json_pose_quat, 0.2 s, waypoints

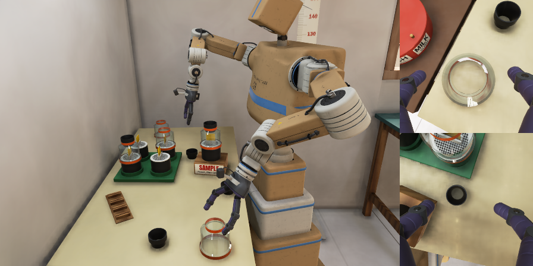R 372 -256 964, 22 -1 -97, 0 -100 1, 76, tips 0 -49 146, 0 43 146. L 398 406 877, 61 13 -78, 20 -98 -1, 105, tips 0 61 146, 0 -60 147. Base. Camera 565 1092 1431, -17 -91 -37, -98 20 -4
{"right": {"position": [0.372, -0.256, 0.964], "rotation": [0.004, 0.994, -0.001, 0.113], "gripper": 0.076, "thumb": [0.000, -0.049, 0.146], "index": [0.000, 0.043, 0.146]}, "left": {"position": [0.398, 0.406, 0.877], "rotation": [0.036, -0.940, -0.094, -0.326], "gripper": 0.105, "thumb": [0.000, 0.061, 0.146], "index": [0.000, -0.060, 0.147]}, "base": [0.000, 0.000, 0.000]}

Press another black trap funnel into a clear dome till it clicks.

{"right": {"position": [0.367, -0.234, 0.874], "rotation": [0.001, 0.995, 0.001, 0.099], "gripper": 0.068, "thumb": [0.000, -0.045, 0.146], "index": [0.000, 0.042, 0.147]}, "left": {"position": [0.398, 0.407, 0.877], "rotation": [0.034, -0.937, -0.094, -0.333], "gripper": 0.106, "thumb": [0.000, 0.062, 0.147], "index": [0.000, -0.061, 0.147]}, "base": [0.000, 0.000, 0.001]}
